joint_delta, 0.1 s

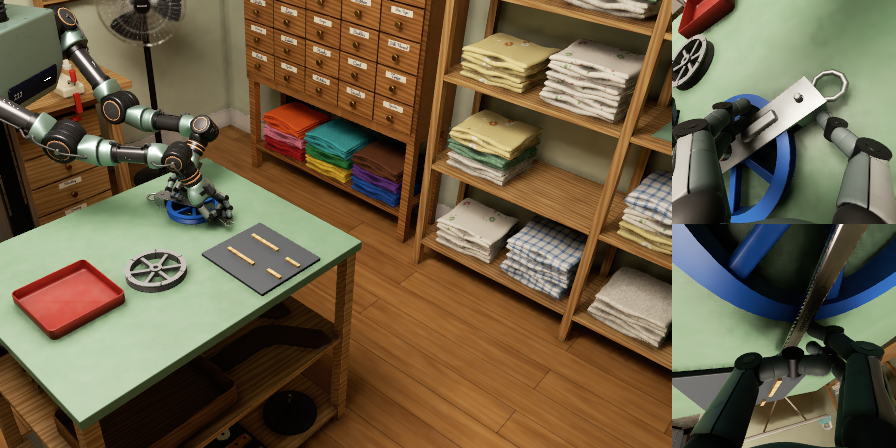R joints 50 -11 41 -4 -65 -70, 746 -96 19, 43 11 -89, 17 96 20, 0, tips 0 28 105, 12 33 146, -12 33 147. L joints 38 -10 55 41 -100 -37, 558 -27 35, -20 -73 -66, -70 57 -42, 75, tips 0 46 146, 12 -44 146, -12 -47 146. Torso joints 660. Base. Camera 1434 -1553 1087, -19 81 -56, 97 25 4

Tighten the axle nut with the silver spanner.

R509503488499488530500t500500500i500501500m500500500 L508502476494506504486t500502500i500500500m500512500 B500500500
